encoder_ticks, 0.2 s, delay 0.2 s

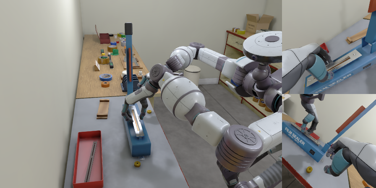R joints 136 80 -93 135 48 -48 57, 688 -262 104, 40 12 -91, 87 25 42, 36, tips 21 30 153, 34 86 154, 9 86 154. L joints 128 29 -78 103 60 -91 70, 795 -21 105, -2 -1 -100, -100 1 2, 32, tips 21 -30 153, 34 -83 154, 9 -83 154. Torso joints 268. Base. Camera 967 921 708, -18 -88 -45, -98 19 3
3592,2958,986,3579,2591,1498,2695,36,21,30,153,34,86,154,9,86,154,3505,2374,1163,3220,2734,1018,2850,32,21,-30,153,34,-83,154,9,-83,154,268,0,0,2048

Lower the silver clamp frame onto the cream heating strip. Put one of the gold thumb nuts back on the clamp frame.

3593,2956,986,3578,2595,1495,2693,36,21,29,153,34,86,154,9,86,154,3505,2375,1163,3220,2733,1019,2850,37,21,-27,153,34,-86,154,9,-86,154,268,0,0,2048
